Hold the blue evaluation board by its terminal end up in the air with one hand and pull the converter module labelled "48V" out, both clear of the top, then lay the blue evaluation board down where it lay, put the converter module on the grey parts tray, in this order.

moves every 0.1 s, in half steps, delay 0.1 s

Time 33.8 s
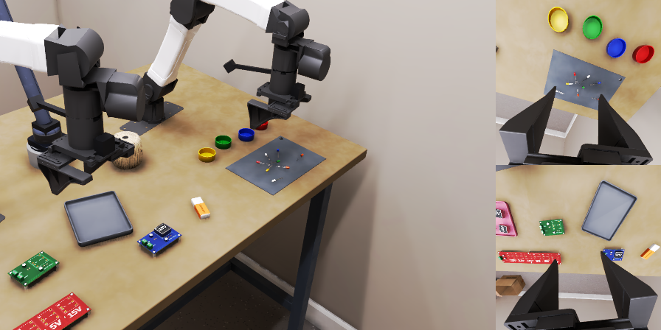C535 R433649441500600501552499585075 L519662527500600500552500585075

hold
R504502499500496498500 L497500494496506499500
R510508499501488492500 L490502483490514499500
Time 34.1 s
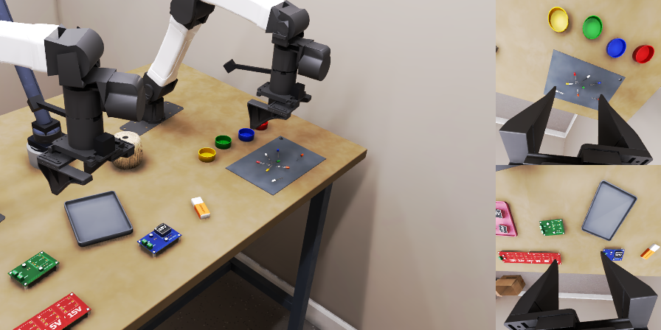C535 R433649441500600501552499586075 L519662527500600499552500585075

R516512498502480488500 L486504472484524498500
R520516499502474484500 L479504463480530497500
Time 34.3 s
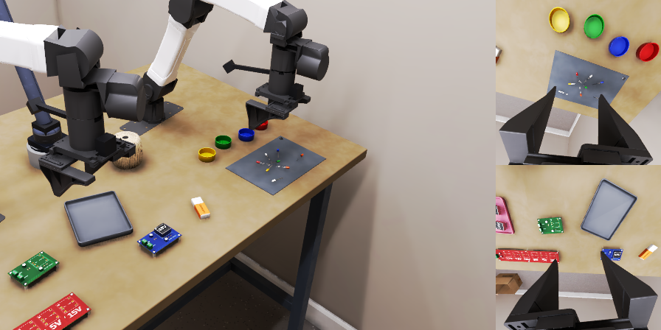C535 R434650441503600501548498588075 L518662525500600496557503582075

R524518499502470482500 L476504458478534495500
R525520497503468480500 L474506456477536495500
